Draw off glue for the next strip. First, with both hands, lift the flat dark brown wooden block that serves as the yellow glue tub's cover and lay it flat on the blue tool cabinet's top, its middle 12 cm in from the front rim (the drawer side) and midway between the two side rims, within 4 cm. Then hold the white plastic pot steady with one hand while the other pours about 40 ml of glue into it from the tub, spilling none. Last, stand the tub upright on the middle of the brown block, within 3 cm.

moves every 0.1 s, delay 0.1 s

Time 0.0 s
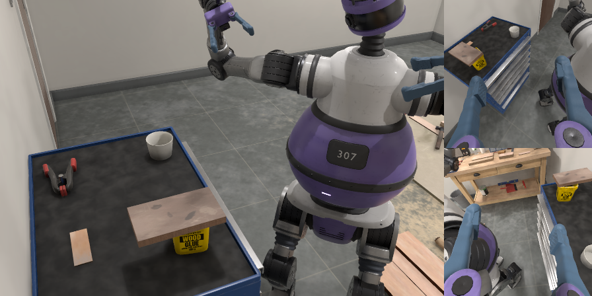C534 R507598535534538414410539481100e500649616 L591583436423544546544484588100e676625418

hold
R495504487501499501500 L490504498496500500500
R487509467503496503500 L473511495490500501500
R481512453504494504500 L462516492486500501500
R479513450504495504500 L460517491485501501500
R481513452504495504500e470478479 L462516492485501501500
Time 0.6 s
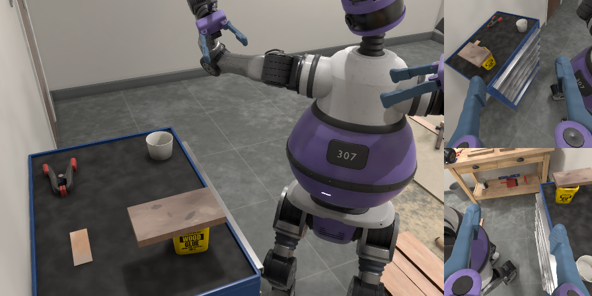C534 R500603517538544419409535477100e490641611 L576589434423551538545501589100e668624417

R482513452504495504500e469478474 L462516493485500502500
R480513451503495504500e471478472 L461516492485500502500
R480513451503495504500e472478468 L461516491486500501500
R480513451504496504500e472481463 L461515492486500501500
R480512451504496504500 L461515492485500502500
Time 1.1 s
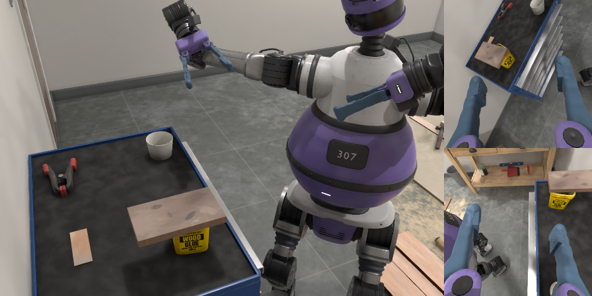C534 R489610490543553427410531469100e473629594 L555597429422558524546527585100e655622417

R480513451504495504500 L461516492485500502500
R480513451503495504500 L461516492485500502500
R480513451503495504500 L461515492485500502500
R480512452504496505500 L462515492485500501500
R481512452504496505500e490489450 L462515492485499501500
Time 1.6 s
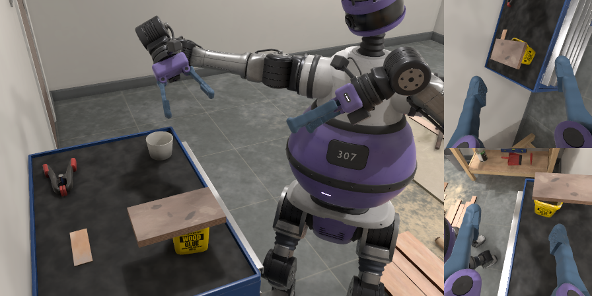C534 R478617463546562437411527462100e462622568 L533606425421561508546551573100e641620420

R481512451503495504500 L461515492485499502500
R480512451503495504500 L461515492485500502500
R480513451504495504500 L462515491485500502500
R480513451504496504500 L462515491485500502500
R480512451503496505500 L461516492485500502500
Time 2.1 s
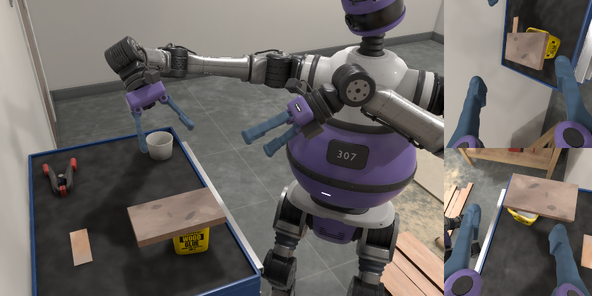C534 R467624437548570447414524455100e461618537 L512615421419558491545570555100e628619425

R481513454503495505500 L464517493486500501500
R483514459503496504500 L469517493488500501500
R485516463503497503500 L473518494490500502500
R489522472502498503500 L480522496493500502500
R494526480501498503500 L488523497496500501500
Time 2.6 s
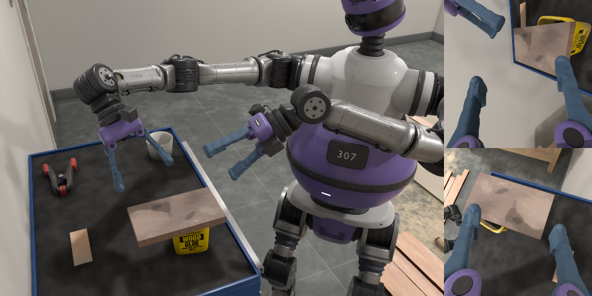C534 R459634416547576455417522449100e473614506 L495625418418554480544581539100e616621431

R496517490 L495514498
L498504500
hold
hold
hold
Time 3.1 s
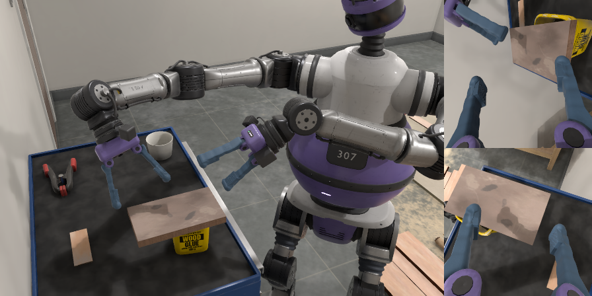C534 R458638413547577456417520448100e475615503 L494629417418553479543582538100e616623432

R500502500 L500503499
R501515500 L500516500
R502528500 L499528500
R503528500 L496527499500499500500
R504519501 L495519498
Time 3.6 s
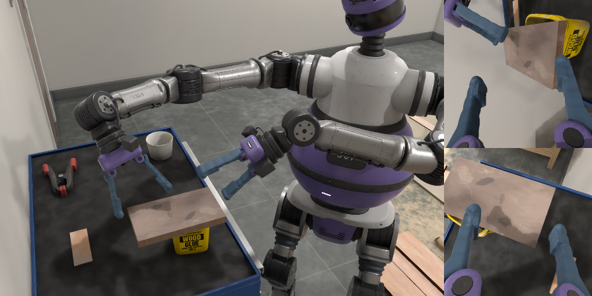C534 R459647413546577456417520448100e472620506 L493638417418553479543582538100e616628431

R506508503 L495509499
R508502503 L494502498
R508500503 L492500498
R506500502 L493500498
R506498501 L495498499
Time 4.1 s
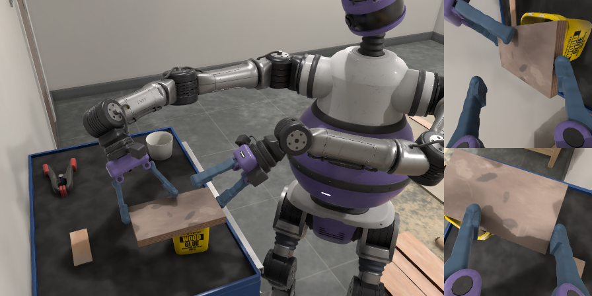C534 R461649414545577455416520449100e469622511 L490641416419554479544581538100e613628433

R506495500 L496494499499500501500
R506486500 L497485498
R506479500 L497479499
R506484500 L497484499
hold
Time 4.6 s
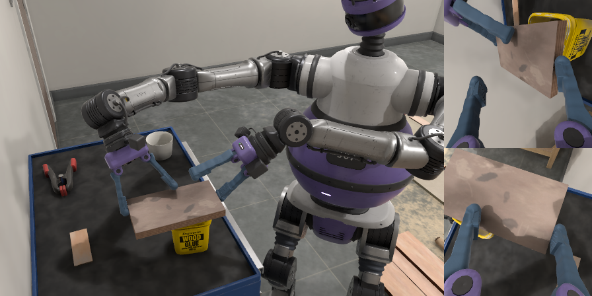C534 R462643415545577455416519450100e470620510 L490634416419555479545581538100e612624434

hold
L496499499
hold
R506499501 L497499501
R504499508501499499500e496499511 L495499506499501503500
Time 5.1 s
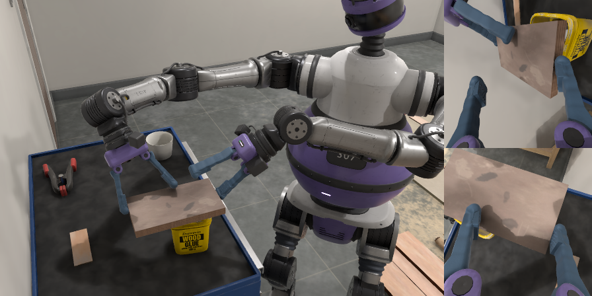C534 R461643415545577455416520450100e470620510 L490634417419555479545581538100e612624434

R501499518501501499500e489500523 L492500514500503503500
R498499531500503499500e483503539 L489500525500505502500
R495501540500505499500 L486500533499506502500
R494501545500506499500 L485500537499507502500
R494500545500506498500 L485500537499508503500
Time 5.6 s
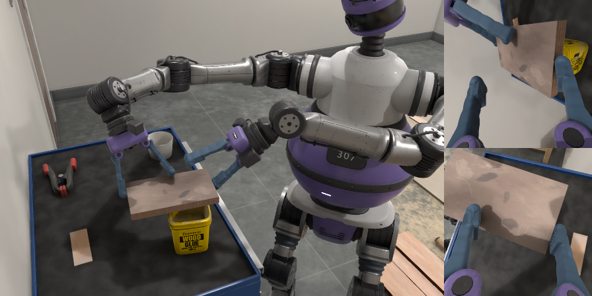C534 R457644432540577450411519459100e462621532 L486635430417555488549581533100e609625437

R495501545500506498500 L485501538500508503500
R495504544500506499500 L485503538500507502500
R495511542500506499500 L485509536500507502500
R496519537500505499500 L486518532500506503500
R499529527501503499500 L489529523500504503500
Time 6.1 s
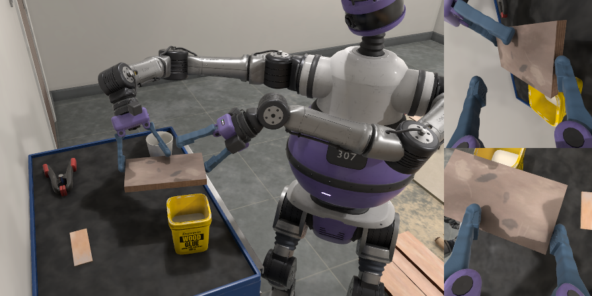C534 R452649455532577444406519472100e460625559 L480640450416555500553581526100e604628442

R502537516 L492537514500503502500e496526506
R504542507 L494541507
R505542502500499499500 L496541503
R505536500 L497535501
R506529500 L497527500
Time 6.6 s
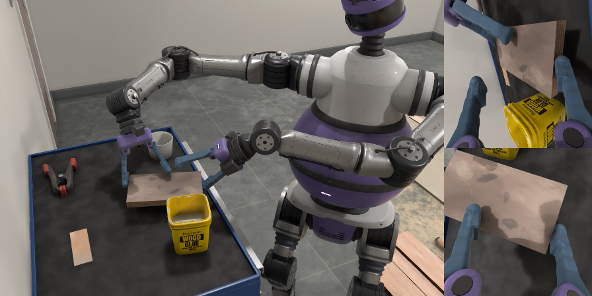C534 R451670460531577444405520475100e461627566 L479661454417555502554581524100e604640443

R505522499 L497520500
R505516499 L497514501
R505508499 L496507501
hold
hold
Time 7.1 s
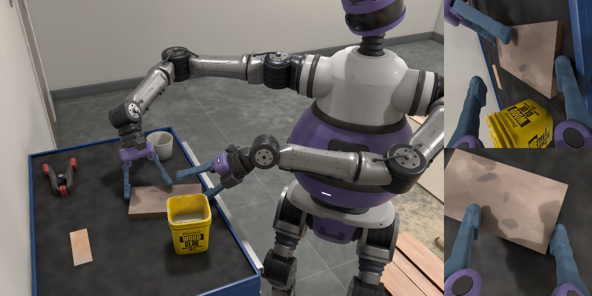C534 R451676460531577444405519475100e461628566 L479668454416555502554581524100e604643444

R502501499 L501500500
R498499499 L505497500
R496490501500499499500 L508487497503498503500
R496481505499500500500 L511478494507496503500
R498475514497501501500 L515478491511493504500
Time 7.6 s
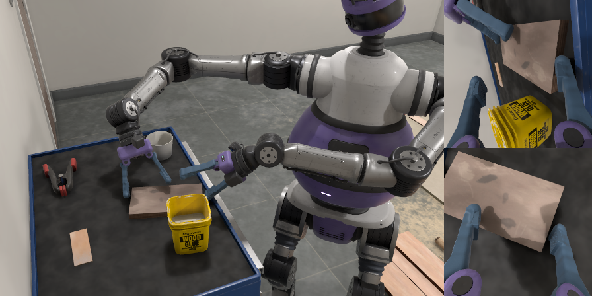C534 R450672461532576444406520474100e462628566 L482662453415552503550581530100e608643440

R499474523495502501500 L518484489513492505500
R499476528494502501500 L518489488514492505500
R500478529494502501500 L517492488515492505500
R500481531494502501500 L516494488515491505500
R500483532493502501500e517499537 L515495488515491504500
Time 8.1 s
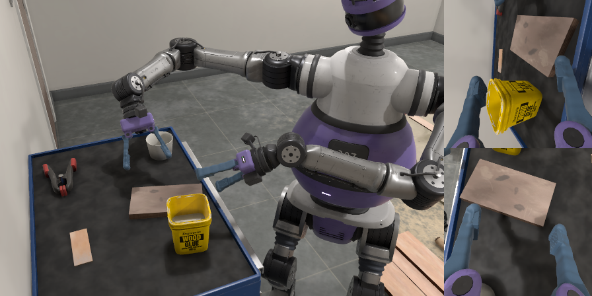C534 R449660476527571435404515476100e468624584 L492656446410543501536573558100e619650434

R499485533493503501500e519502537 L513497488515492504500
R499489535493503501500 L511498488515492505500
R500494535493503502500 L509499487514491505500
R500499536493503502500 L507501487514491505500
R500504536493502501500 L505501487515491505500
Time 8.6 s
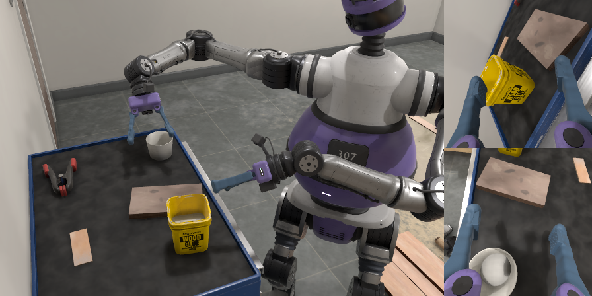C534 R449655495520562424402508480100e481625604 L497655439407536497518555581100e625660434

R500508535493502501500 L503502487515492505500
R500512534493503502500e529512525 L502503487514492504500
R500515533493503502500e529517522 L501504487514491504500
R499516532493502501500 L500504487514491505500
R500516531494502501500 L499505487514491505500
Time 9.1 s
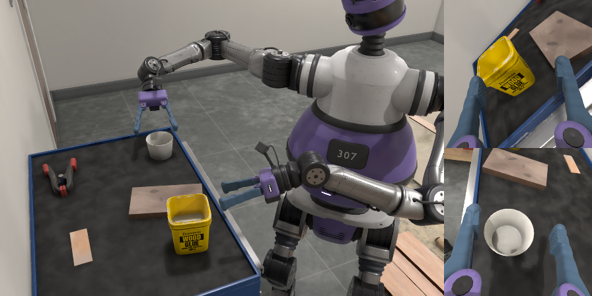C534 R449661514515551415401502485100e497632618 L498656432405529491500531595100e626668439

R500515528495502501500 L499508486515491505500
R500511522496502501500 L498506486515491505500
R500506513498501501500 L497507487514492504500
L497507488513492504500
L498504492508495503500
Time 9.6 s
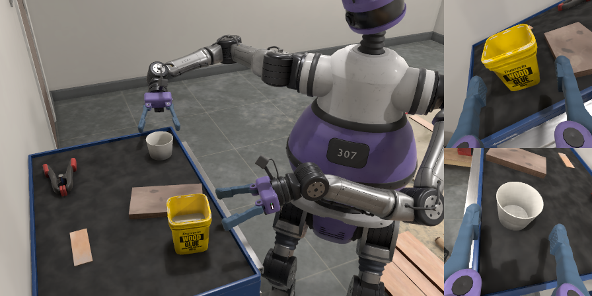C534 R450666523511545412401500487100e506637622 L497660424405525483483502599100e624675446

L499501497503498501500
L500499500
hold
R500502498 L498502499
R502507487 L486507497
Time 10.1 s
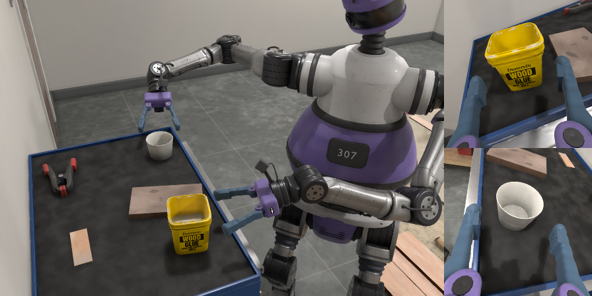C534 R450666523511546412401500487100e506637622 L497661423405524482481500598100e623675447

R503512476 L475512495
R503513475 L473512495500501500500
R503511480 L477509496
R503508485 L482504496
R502506488 L486502497
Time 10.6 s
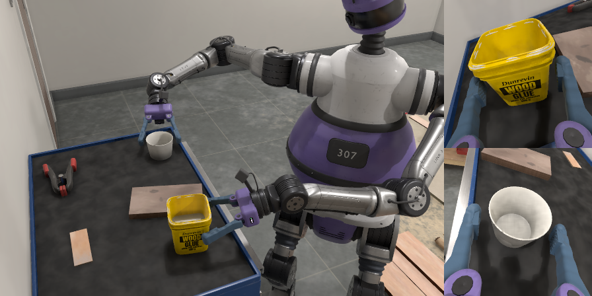C534 R451672512511546412401500487100e499637618 L484666421404524483482500598100e613668449

R501503493 L492501499
hold
hold
R499500500500500500473 L500500499500500500472
hold
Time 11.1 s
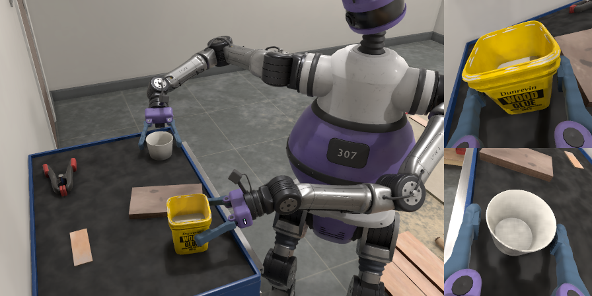C534 R451673510511546412401500487100e498637618 L482666421405524483482500598100e611666449

R500500500
hold
hold
hold
L500499501
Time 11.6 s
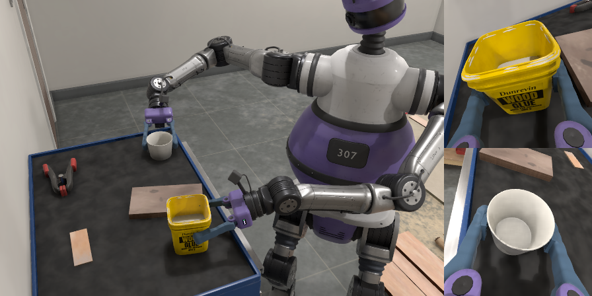C534 R451673510511546412401500487076e498637618 L482666421404524483482500598085e611666449

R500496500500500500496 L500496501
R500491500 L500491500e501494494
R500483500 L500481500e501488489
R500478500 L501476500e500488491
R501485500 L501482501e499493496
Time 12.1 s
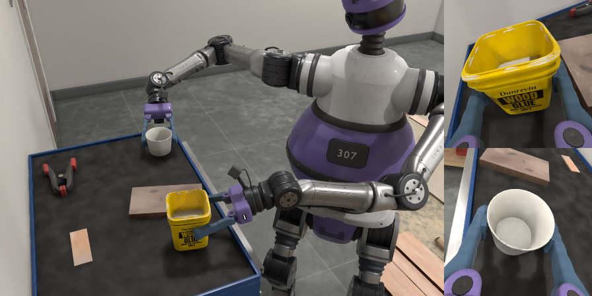C534 R451666510511546412401500487075e498635618 L482660421405525483482500598085e612662446

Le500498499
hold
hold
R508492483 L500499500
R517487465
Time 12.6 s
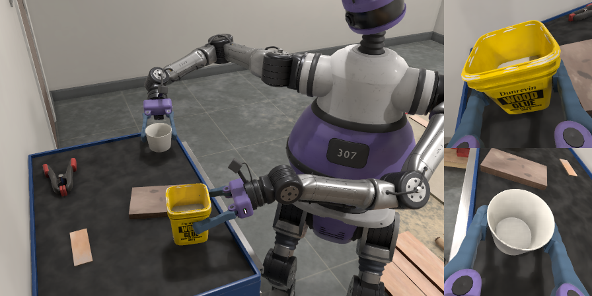C534 R453664507512545412401500487075e497634617 L482658421405525483482500598085e612662446

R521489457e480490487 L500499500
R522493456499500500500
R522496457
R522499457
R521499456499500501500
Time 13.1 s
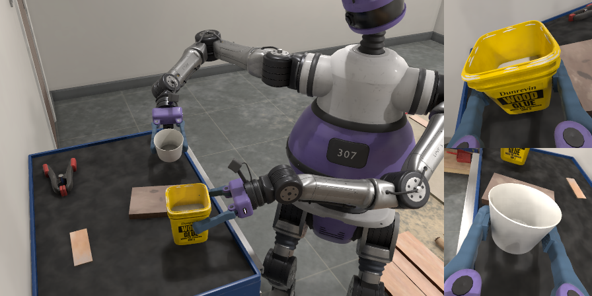C534 R464661483512545412401500487072e483627607 L482658421405525483482500598085e611662446

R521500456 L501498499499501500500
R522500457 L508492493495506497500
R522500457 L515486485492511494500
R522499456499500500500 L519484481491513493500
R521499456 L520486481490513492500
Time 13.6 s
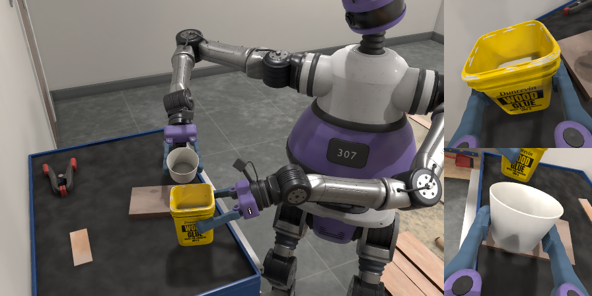C534 R476660458512544411401499486072e469623586 L487654415405531493496510599085e616653438

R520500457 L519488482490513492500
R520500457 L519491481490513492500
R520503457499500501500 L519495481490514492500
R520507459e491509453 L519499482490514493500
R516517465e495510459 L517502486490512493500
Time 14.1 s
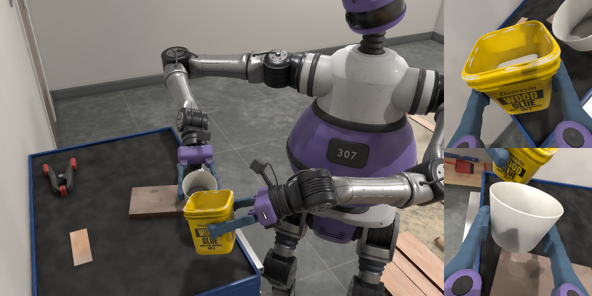C534 R488662434513544411401498485072e461629560 L498650405411545510524527593085e618643432

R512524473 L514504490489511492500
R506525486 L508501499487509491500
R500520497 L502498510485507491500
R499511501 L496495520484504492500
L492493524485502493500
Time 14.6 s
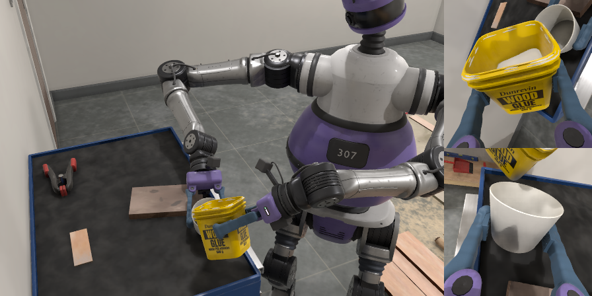C534 R491673427512543411401498485072e460635551 L501651407422561509543544579085e616635432

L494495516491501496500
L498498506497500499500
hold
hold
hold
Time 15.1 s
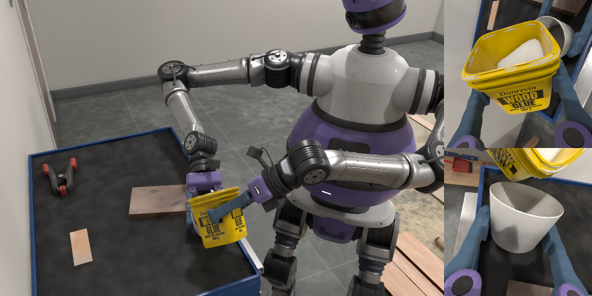C534 R491673427512544411401498486072e460635551 L499650411424565504545548575085e616633432

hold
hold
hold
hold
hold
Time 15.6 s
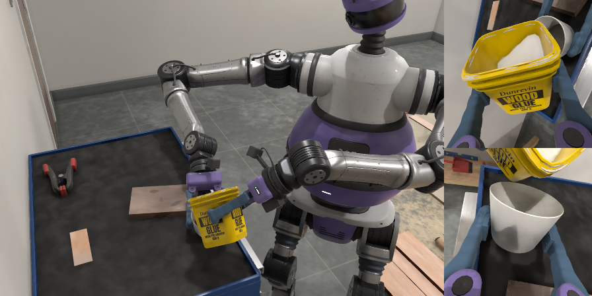C534 R491673427512544411401498486072e460635551 L499650411424565504545548575085e616633432

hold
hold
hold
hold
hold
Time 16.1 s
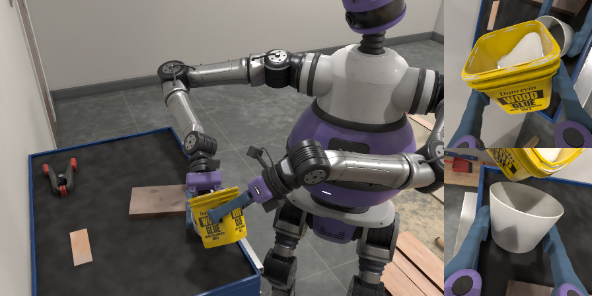C534 R491673427512544411401498486072e460635551 L499650411424565504545548575085e616633432

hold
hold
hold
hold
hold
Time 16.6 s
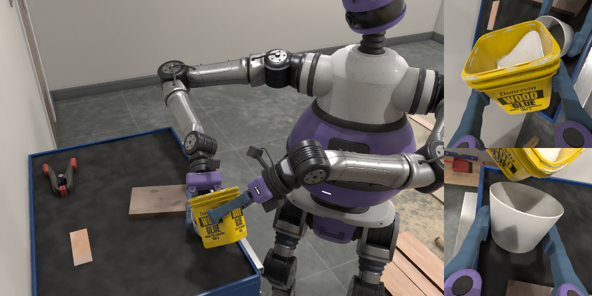C534 R491673427512544411401498486072e460635551 L499650411424565504545548575085e616633432

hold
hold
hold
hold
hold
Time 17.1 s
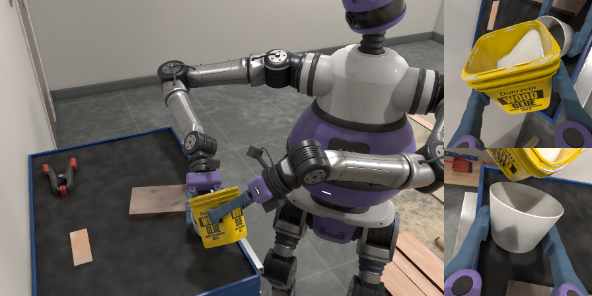C534 R491673427512544411401498486072e460635551 L499650411424565504545548575085e616633432

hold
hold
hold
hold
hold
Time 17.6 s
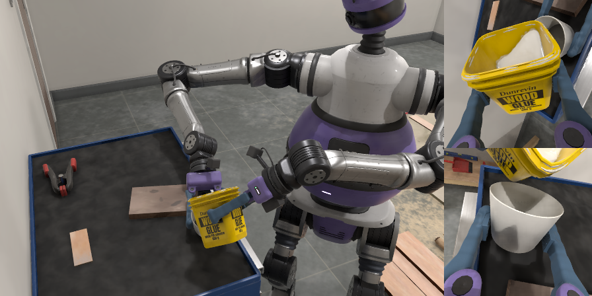C534 R491673427512544411401498486072e460635551 L499650411424565504545548575085e616633432

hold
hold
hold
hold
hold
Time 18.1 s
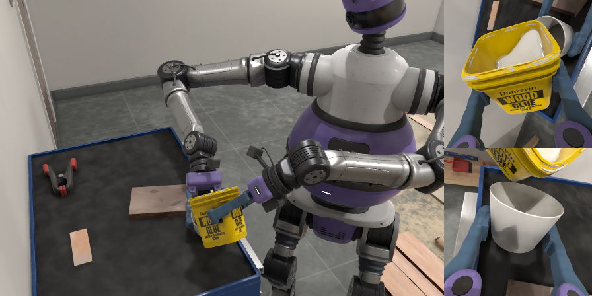C534 R491673427512544411401498486072e460635551 L499650411424565504545548575085e616633432

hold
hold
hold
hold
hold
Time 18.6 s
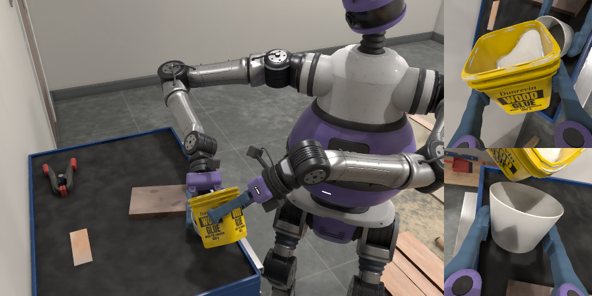C534 R491673427512544411401498486072e460635551 L499650411424565504545548575085e616633432

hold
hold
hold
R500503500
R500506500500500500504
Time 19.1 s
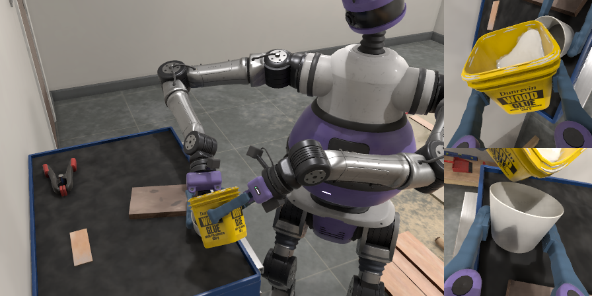C534 R491673427512544411401498486072e460635551 L499650411424565504545548575085e616633432

R500504501
R500501502500500500508
R500499503
R500498504500500500510
R499497503501501499500
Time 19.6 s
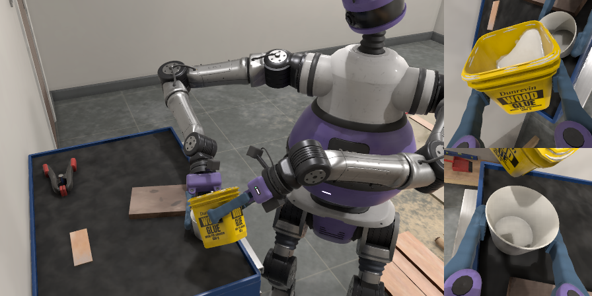C534 R491674428512544411401498486090e460636552 L499650411424565504545548575085e616633432

R499496502502501499500
R500497502502500499500
hold
hold
hold
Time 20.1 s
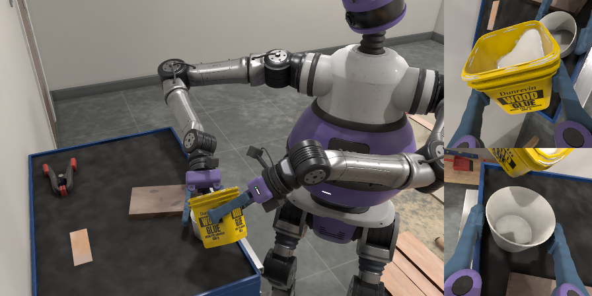C534 R491673428512545412401500486090e460634553 L499650411424565504545548575085e616633432

hold
hold
hold
hold
hold
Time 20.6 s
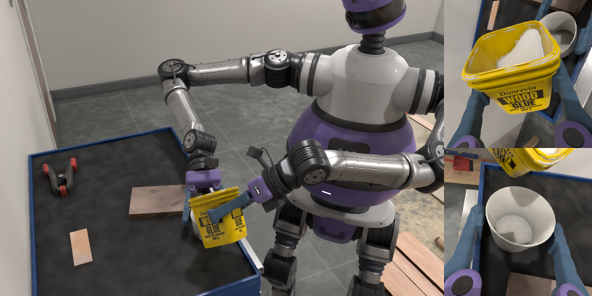C534 R491673428512545412401500486090e460634553 L499650411424565504545548575085e616633432

R501500498500500500496
R501500496500500500484
hold
R500499499
hold
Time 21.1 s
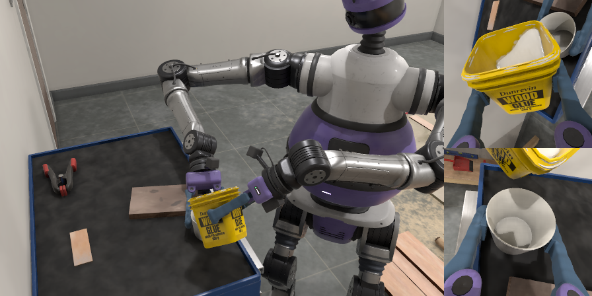C534 R491673427512545412401500486076e460635551 L499650411424565504545548575085e616633432

R500500500
hold
hold
hold
hold
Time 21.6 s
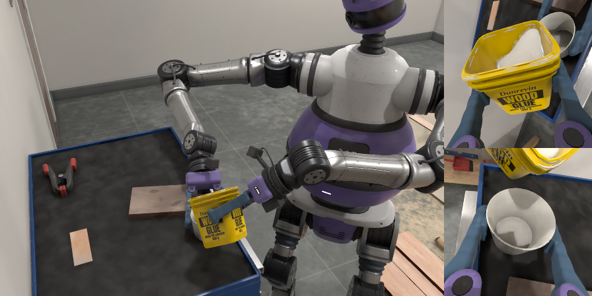C534 R491673427512545412401500486076e460635551 L499650411424565504545548575085e616633432

hold
hold
hold
hold
hold
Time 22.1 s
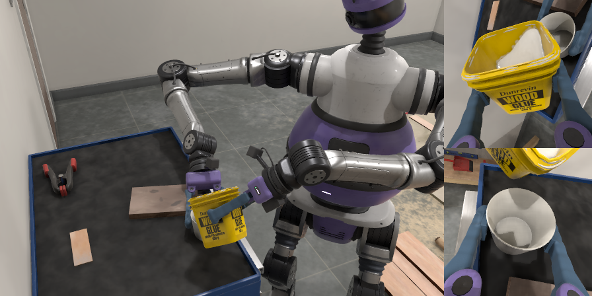C534 R491673427512545412401500486076e460635551 L499650411424565504545548575085e616633432

hold
hold
hold
hold
hold
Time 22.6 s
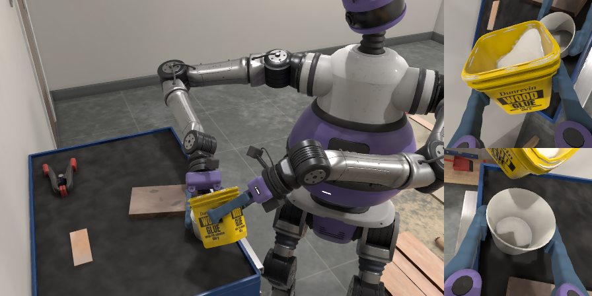C534 R491673427512545412401500486076e460635551 L499650411424565504545548575085e616633432

hold
hold
hold
hold
hold
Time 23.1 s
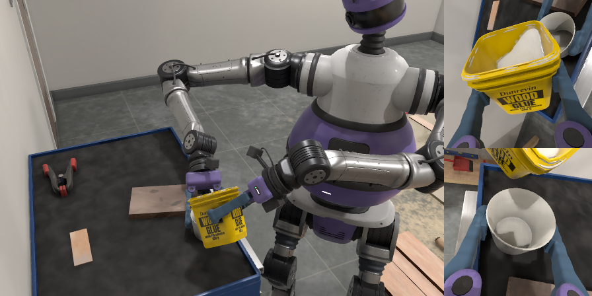C534 R491673427512545412401500486076e460635551 L499650411424565504545548575085e616633432

hold
hold
hold
hold
L499498502493500497500
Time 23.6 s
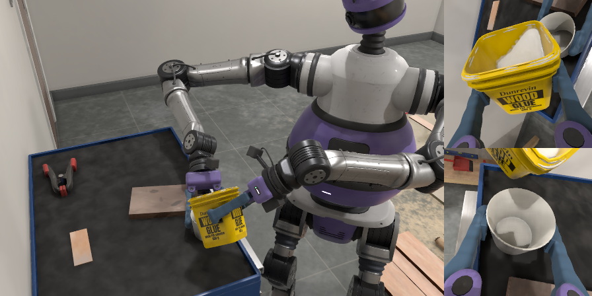C534 R491673427512545412401500486076e460635551 L499650411424565504545548575085e616633432

L498497504485500494500
L498496506483500493500
L499497506484500493500
L499497505484500493500
L498497505484500494500
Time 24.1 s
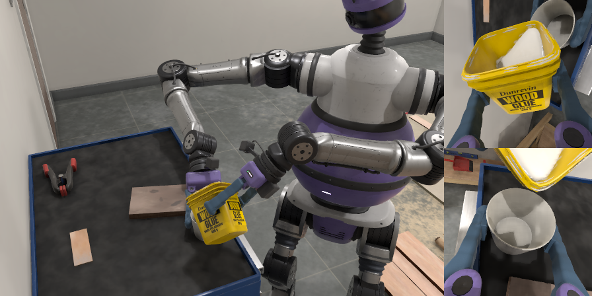C534 R491673427512545412401500486076e460635551 L498649414433572484552562558085e613626433

L499498503490500496500
hold
hold
hold
L500498501
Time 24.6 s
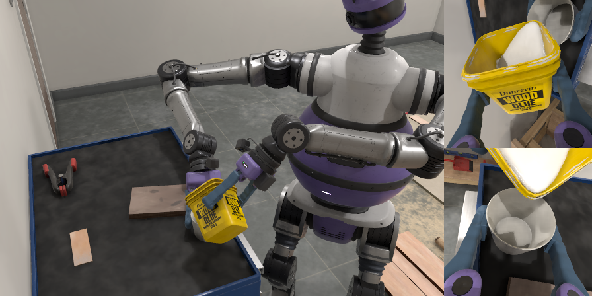C534 R491673427512545412401500486076e460635551 L498649415435573477555565553085e612624434

hold
hold
hold
hold
hold
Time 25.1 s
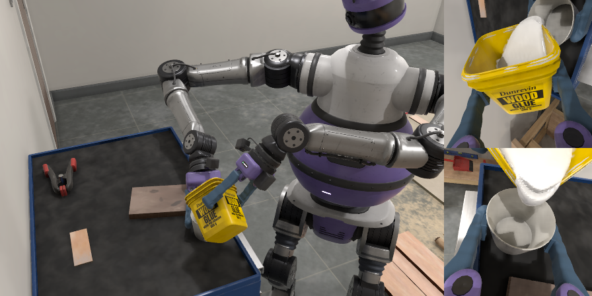C534 R491673427512545412401500486076e460635551 L498648415435573477555565553085e612624434

hold
hold
hold
hold
hold
